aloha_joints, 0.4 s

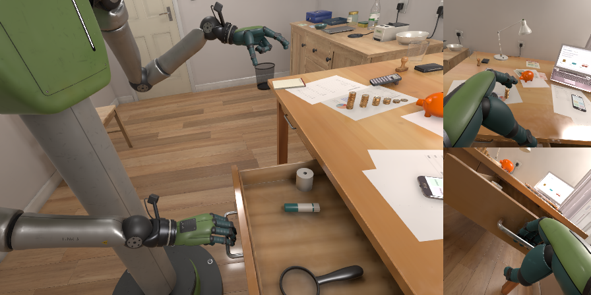R joints -20 9 -25 89 -11 -2 14, 371 -39 18, 41 25 -88, 81 34 47, 48, tips 15 15 125, 21 78 125, 4 79 126, -12 79 122, -27 81 110. L joints -18 25 33 126 49 -50 38, 464 404 375, 61 -49 -63, -76 -60 -26, 96, tips 15 12 123, 24 -105 124, 6 -106 125, -10 -40 69, -21 -38 65. Camera 551 -385 570, -30 77 -56, 95 27 -14
[-0.309, 0.440, 0.574, 2.195, 0.862, -0.868, 0.662, 1.00, 0.015, 0.012, 0.123, 0.024, -0.105, 0.124, 0.006, -0.106, 0.125, -0.010, -0.040, 0.069, -0.021, -0.038, 0.065, -0.345, 0.157, -0.440, 1.547, -0.186, -0.028, 0.249, 0.50, 0.015, 0.015, 0.125, 0.021, 0.078, 0.125, 0.004, 0.079, 0.126, -0.012, 0.079, 0.122, -0.027, 0.081, 0.110]

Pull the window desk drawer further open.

[-0.302, 0.431, 0.502, 2.200, 0.782, -0.855, 0.627, 1.00, 0.015, 0.010, 0.124, 0.024, -0.103, 0.125, 0.006, -0.104, 0.125, -0.010, -0.040, 0.066, -0.021, -0.039, 0.060, -0.359, 0.174, -0.447, 1.614, -0.179, -0.077, 0.252, 0.52, 0.015, 0.012, 0.125, 0.021, 0.077, 0.125, 0.004, 0.081, 0.126, -0.012, 0.082, 0.122, -0.027, 0.083, 0.109]
